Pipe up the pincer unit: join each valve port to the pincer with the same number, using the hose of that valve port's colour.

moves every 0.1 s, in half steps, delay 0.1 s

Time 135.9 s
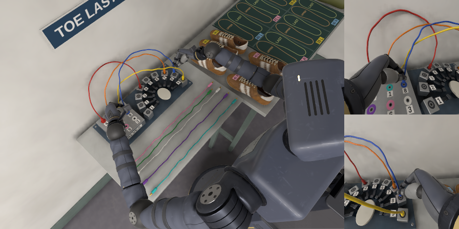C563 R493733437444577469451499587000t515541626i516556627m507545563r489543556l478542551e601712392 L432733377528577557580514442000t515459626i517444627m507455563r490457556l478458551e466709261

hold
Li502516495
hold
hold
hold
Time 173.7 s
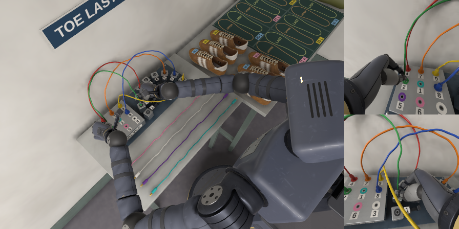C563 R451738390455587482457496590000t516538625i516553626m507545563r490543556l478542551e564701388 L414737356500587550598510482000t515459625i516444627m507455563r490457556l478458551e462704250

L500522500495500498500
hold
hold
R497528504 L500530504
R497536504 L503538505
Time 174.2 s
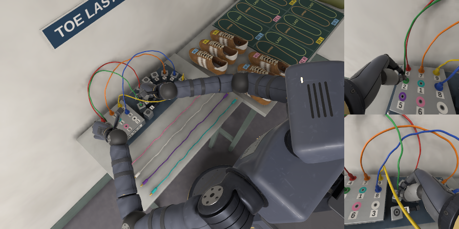C563 R451738390456588482457496590000t516538625i516553626m507545563r490543556l478542551e563700388 L415737356500587549598510482000t515458625i516444627m507455563r490457556l478458551e462704251

R497544504t502523491i505476490 L502548504
R500552504t501518494i503482493r500500501 L501556502
R498552505t501516495i503484494m500500501l500500501 L497562499t502478491i505525490
R497558504t499510497i500489496m500500503r500499502l501499502 L498562501t501481493i504521492m500500501
R495556504m500499504r500499503l501499503 L496562502t501487496i503516495m500501502r500500501l500501501
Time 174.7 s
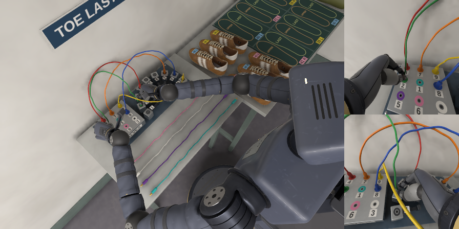C563 R451740390454587483456495590000t518539625i520554627m507545563r490543557l478542551e563701387 L415739357499586550598512482000t515459625i516444627m507455563r490457556l478458551e463705252

R496554506m500499504r500499503l501499503 L496556500t500490497i502513496m500501504r500501503l501501502
R499532507r500499503 L496534500m500501504r500501504l501501503e496496500
R501512506m500500502l500499502 L496512500i501513496m500500503l501501503
R499510507 L496510500t500487496i502513496
Ri502488496 Lt501486495i503515495
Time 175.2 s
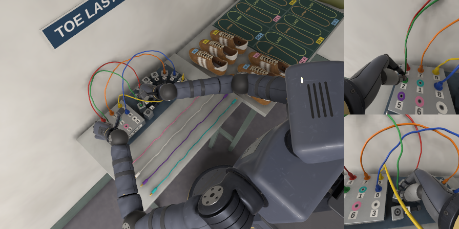C563 R450739390456588482457497590000t515539625i516554626m507544568r490541561l479540555e563701387 L415738357500587549598510482000t515460626i516445627m507456567r490458560l479460555e462704252

R502512504t500511497i502487496 Lt501485495i503516495
Rt501512496i503485495 Lt500484494i502518494r500500499l500500499
Rt501513496m500500499r500501499l501501499 L499516503t500482494i502519493m500500499
Rt501515495i503483494 Lt500481493i502520492l500499499
Rt500516494i502483493m500500498r500501498l500501499 Lt500479492m500500498r500500499l500499499
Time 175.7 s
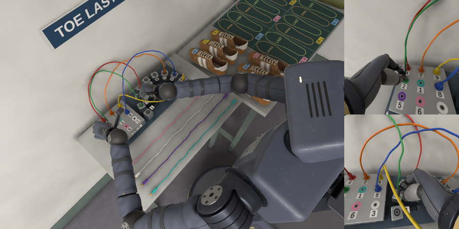C563 R451739390456588482457497590000t517539625i518554626m507544568r490541561l479540555e563700387 L415738357500588548598510483000t518460626i520445627m507456567r490458560l479460554e462704252

Rt500517494i501482493l500500499 Lt498478492i499521492
Rt498518493i498481492m500500498l500500499 Lt498477491i499522491m500500498r500499498l500500499
Rt497519493i495481492r500500499l500500499 Lt499476491i501523490
Rt496520492i494480491m500501498r500500498 Lt502475490i505525489l500499499
Rt500521492i500478490l500501499 Lt502475490i505526489m500499499r499499499l500499499
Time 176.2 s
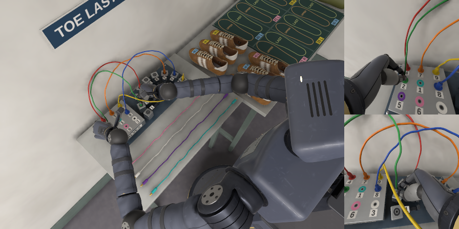C563 R451739390456588482457497590000t516540625i519552626m507544566r490542559l478541553e563700387 L415738357500588548598510482000t515459625i516444627m507456565r490458558l478459553e462703252

Ri503477490r500501498l500501499 Lt502475489i505527488m500499498r499499499
Rt502522491i504476489m500500499l500501499 Lr500500499l500500499
Rt503523491l500500499 Lr500500499
Rm500500499
R501510506t502521491i504478490 L500512500t502477490i505526489
R501502506t501512495i502487495m500499503r500499502l501499502 L500504500t501487495i503516494m500501504r500501502l501501502
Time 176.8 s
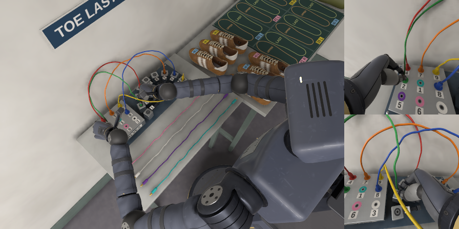C563 R451739389456588482457497590000t515540625i517552626m507545564r490543557l478542552e562700387 L415738357500588548598510482000t515459625i516444627m507455563r490457556l478458551e462704252

R501496506t501499499i500501499m500498507r500498507l500499504 L499498498t500501498i500502498m500502507r500501504l501501503
R503496507t500493500i499508500m499499509r500499505l500499504 L498498496t500508499i500496499m499500506r500502505l501502504
R511480506t500493500i499509499r500499503 L502492490t499509499i499495498m499500506l500501503
R526438508502500499500t501493500i499510499m500500502r500500502l500500502e514478531 L507482477496500502500t499508500i499495499m500499504r500500502
R540408506506498493500t500498500i499504500m500500502 L513474465491502504500t500503500i500497500r500500502l500500502
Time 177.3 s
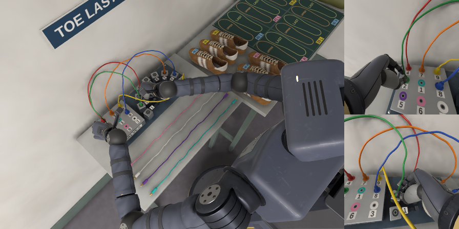C563 R452735391458589482457498590003t515533624i516559625m506543573r490541562l478540556e563700388 L415737355501588547598509482003t515466624i516441625m506456571r490459561l478460556e461703251

R552402502512496483500i500501501r500500502l501500502 L521472459482506508500i500499501m500500502r500500502
R560412496517492475500i500499501r500499503l501499503 L529474453472508511500t500499500r500500502l501500502
R571426491521490470500t500501500r500500502 L540478448467510513500m500501501r500500502
R581442489522492467500r500500501l500499501e510456535 L550478446465512514500r500500502l500500502
R592458484522492467500 L560482443465512514500e488474475
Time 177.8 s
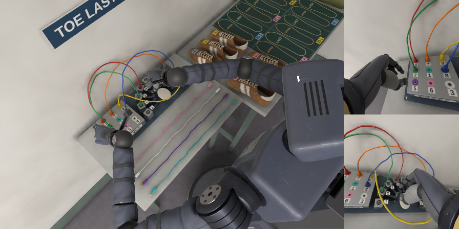C563 R469713391476597494451493587005t515532624i516561626m506543574r490540566l479539560e566690398 L422730342494596526596513474005t515468624i516439626m506456574r490459564l479461558e459698243

R598474483522490467500 L565486441465510514500r500501501l500500501e490478478
R602492481521492468500 L571492440465510514500e497486484
R603504480521492468500 L574496441464510512500
R603516479521492468500 L573502444466510512500
R601528479521492468500e522464527 L572506446467510513500
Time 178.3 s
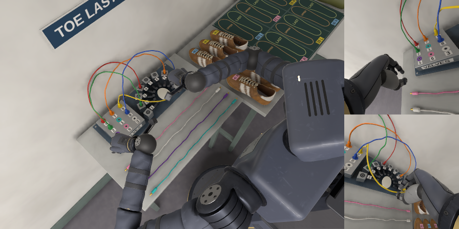C563 R497709387503599513443491581004t515533624i516561626m506543574r490540566l478539559e572684405 L440727325482598496590515460005t515467624i516439626m506456574r490460566l478461559e457693237

R599536480520492471500e514420540 L573510448467510513500
R591536486517494475500e505410535 L565512454472508511500
R567532493512496479500e498436519 L546510470479506507500
R547526496508496485500e494460507 L531510481485504505500
R537522494507498488500e491470504 L526510485486504504500
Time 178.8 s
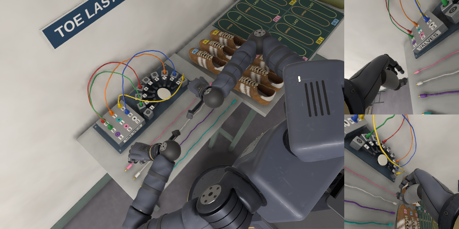C563 R520717384522593529436491577004t515533624i516561626m506543574r490540566l478539559e576669413 L456729313471592475586513450005t515467624i516439626m506456574r490460566l478461559e459696238

R535520495507498488500e489474501 L530508493488506503500e546556503
R540524495507496486500e487474500 L529510486487506506500e607608488
R561542494511494482500e479470497 L539522466480504509500e643618480
R580556496518494476500e466472489 L550530457470504512500e630588481
R584566500519494474500e457484483 L555534461468508513500e599550485
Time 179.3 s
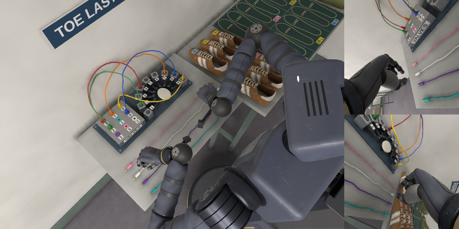C563 R533726383534586539432494573004t515533624i516561626m506543574r490540566l478539559e572661413 L464733307465586463583510444005t515467624i516439626m506456574r490460566l478461559e478714237

R582572506520494471500e453500475 L549542468469510514500e574530483
R577576513520494471500e456522472 L541552474467510515500e566522485
R571578520520492471500e466538474 L536558479469510514500e568518486
R566582529516494477500e487548482 L529564486475508512500e568516484
R556574531510496484500e505546491 L520564491482506508500e562512486
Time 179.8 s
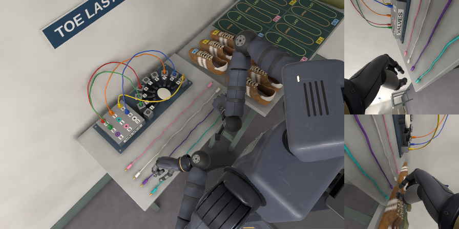C563 R555745387550566556426499568004t515533624i516561626m506543574r490540566l478539559e561663407 L476746298451567444576502436005t515467624i516439626m506456574r490460566l478461559e500724233

R532544521e507528497 L509540496e536506492
R510514507 Le512500497
R500500500500500500500
hold
hold
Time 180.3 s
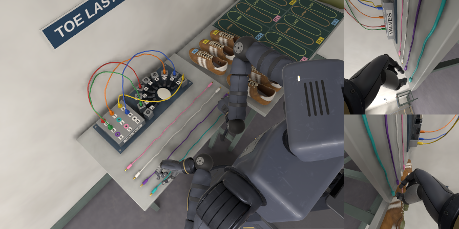C563 R561753391553562559426500567004t515533624i516561626m506543574r490540566l478539559e562670405 L477752297448562441575500434005t515467624i516439626m506456574r490460566l478461559e508725231

R500500500 Le470496507
Le444490513
Le437488516
Le444488517
hold
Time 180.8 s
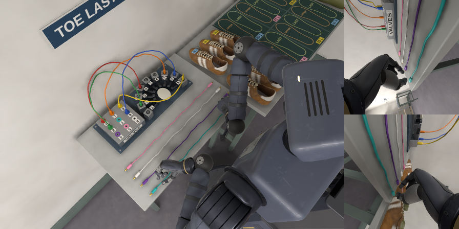C563 R561753391553562559426500567004t515533624i516561626m506543574r490540566l478539559e562670405 L477752298448562441575501434005t515467624i516439626m506456574r490460566l478461559e499724233

hold
hold
R508518507e517518503 L495520489497498499500e510498489
R516536515502498499500e533534509 L489538481497496499500e524498476
R517534517e535532508 L489536481e526498475
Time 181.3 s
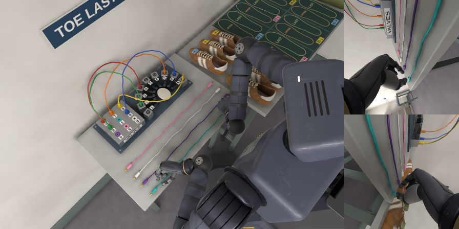C563 R562755392553562559426500567004t515533624i516561626m506543574r490540566l478539559e563671406 L476755296449561440576499435005t515467624i516439626m506456574r490460566l478461559e496723233

R513522514e526518508 L491522486e518498481
R509512509e517508508 L493512490e513500485
R504506505e511504504 L495506494e513500490
L496502497e508500494
R500500500
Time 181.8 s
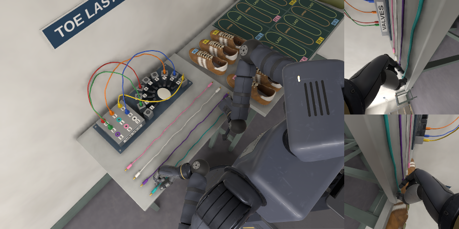C563 R564760394552561559425500566004t515533624i516561626m506543574r490540566l478539559e570676408 L474760293450562439576499435005t515467624i516439626m506456574r490460566l478461559e501722228

hold
hold
R500502500t500504500i500495500 L500502500t500497500i500505500
R500504500 L500504500t500496500i500506500e516504497
Rt500504500i501494500 Li501506500e524504495
Rt500504500i501493500 Lt500496500i501507499
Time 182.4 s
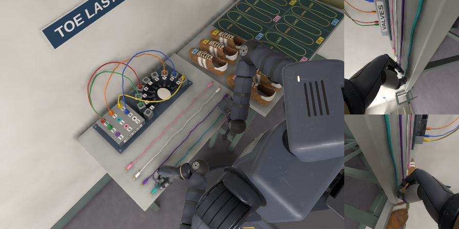C563 R564760395552561560425500566000t515536624i516558626m506543574r490540566l478539559e570676408 L474760293449561440576500435000t515465624i516442626m506456574r490460566l478461559e503723228

Rt500504500i501493499 L502502499i501508499e518504496
Rt500504500i501493498 Lt500496500i501507498e522504496
Rt500505500i502491498 Lt500496500i501507498
Rt500506500 Lt500495500i501507498
Lt500495500i501507498
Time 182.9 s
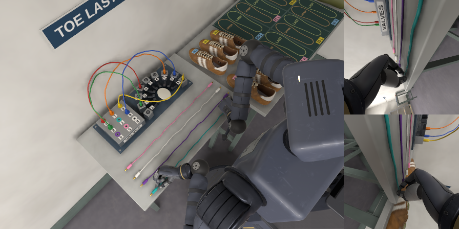C563 R564760394552561560425499566000t515540625i516556627m506543574r490540566l478539559e570676407 L474760293449561440576500436000t515462625i516445626m506456574r490460566l478461559e507723227

Rt501509497i502488496m500500499r500500499 Lt500494498i501508498
R500504500498500501500t501517493i503479492m500500497r500500497l501500497 Lt501486495i503517494m500500497r500499498l501500498
Rt502523489i505472488 Lt502478491i505525490r500500497
Rm500500497r500500497 Lt502476490i505526489m500500497r500500497l501500497
Rm500500497r500500497l501501497 Lm500500497r500500497
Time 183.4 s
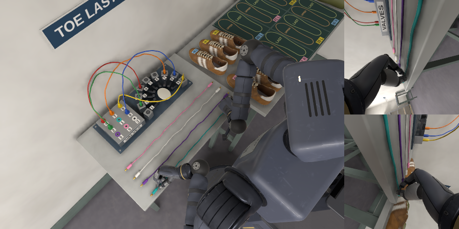C563 R564760394552561560425499566000t516541625i517556627m506543572r490540563l479539557e570676408 L474760293449561440576500435000t515462625i516447626m506456572r490460564l479461558e507723227

Rt502524490m500500497 Lm500500497r500500497l501500498
Rm500500497r500500497 Lm500500497r500500497l500500498
Rm500500497r500500497l500500498 Lt502475490m500500497r500500497l500500498
R497494499494500501500m500500497l500500498 L497494499500500496500m500500497l500500498
R488464497481502502500m500500497r499501498l500500498 L488464497505500482500m500500497r500499497l500499498e515498489
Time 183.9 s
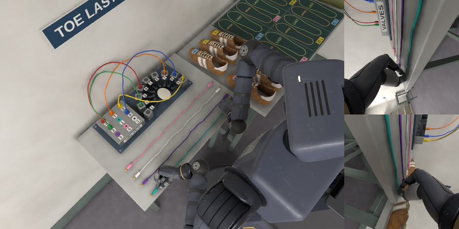C563 R564760394552562558425500566000t515541625i516555627m506543566r491540559l479540553e570675408 L474760293450562440576499435000t515462625i516447626m506456566r490460559l479460554e507723227

R472436491469502505500t501520492i504477491m500500497r499501498l500501498 L472436493510498469500t502479492i504521492m500500497l500499498e530498484
R450424479464502508500t502518493i504479492m500501498 L456426485513498465500t501484494i503516494l500499498e512496488
R434424471466502507500t501512496i503485495m500501498r500501499 L442426481512498470500t501482493i503518493m500499498r500499499e476492496
R426426473468504506500m500501499l500501499 L434426482511496471500t502479492i504520492l500499499e455494508
R430432478469504505500r500502499 L439430489509496472500t500478491i502523490r499498499e451496523
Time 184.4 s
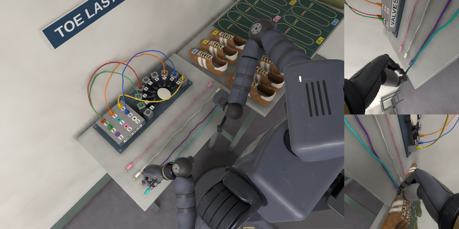C563 R552743389549578538426514565000t516540625i517555627m506544563r490541557l479541551e575658414 L465744290469578445575485436000t518462625i520446627m507456563r490459557l478459551e508722224

R451448485478504506500 L461446496508498479500t500475490i502525489e461500525
R474462492485504505500i501485495 L480460500505498487500i505525489
R484466494488502503500 L489466501504496489500t502476490
R482466495488502503500 L486466504504498489500t501482494i503518493e450486512
R479468497487502501500 L483468506504500489500t501487495i503514495e390436472
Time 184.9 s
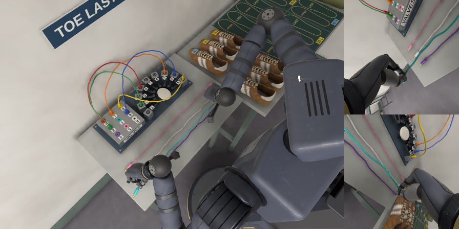C563 R542731385546586522427523564000t516540625i516555626m506545563r490543556l478542550e579647416 L457731289485585450574476437000t515462625i516447626m506455563r490457556l478458551e499722230

R475458498486504502500 L481460507507496486500i501514495e343382452
R473446499482506504500 L484448508507492481500t498485495i499516494e358376469
R472438502478506506500 L487438510507492477500t500483494i501518493e400400494
R470432501474508510500 L486430518511492475500t501480493i503520492e433426507
R463426497470510512500 L481424520515488471500t500482494i502518493e450442510
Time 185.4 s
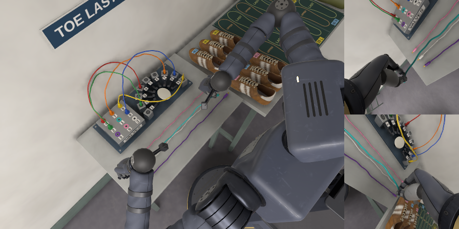C563 R534717384544590506429531563000t516540625i516555626m506545563r490543556l478542550e586639418 L453718292500589454572468438000t516462625i517447626m506455563r490457556l478458551e467698225

R455432494468512513500 L477430517519488469500t500486496i502513496e463450502
R449444491468514517500 L474444515523488469500e475450489
R450458488470514521500 L475458514524488471500e485450476
R455466488473514522500 L478466515526486475500e493450470
R459470488473514522500 L483470517527486477500e498452463
